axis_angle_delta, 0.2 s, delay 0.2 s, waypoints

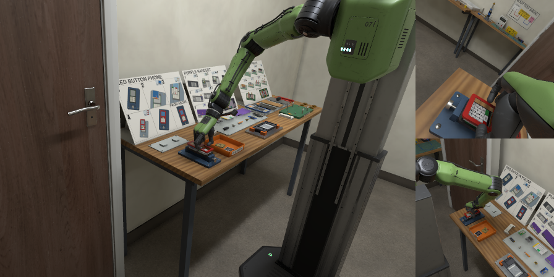R 228 -452 51, 4 4 -100, 100 7 4, 28, tips 17 18 107, 17 76 108, 7 46 63, -11 43 56. Base. Camera 1046 276 584, -69 -60 -40, -68 72 10

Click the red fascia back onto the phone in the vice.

position: 0.0 0.1 -0.7; rotation: -0.49 -0.04 -0.87 0.3; gripper: 1.2; thumb: 0.0 0.5 -0.1; index: 0.1 -0.7 -0.2; middle: 0.0 -0.1 0.1; ring: 0.0 0.0 0.0
base: 0.0 0.0 0.0
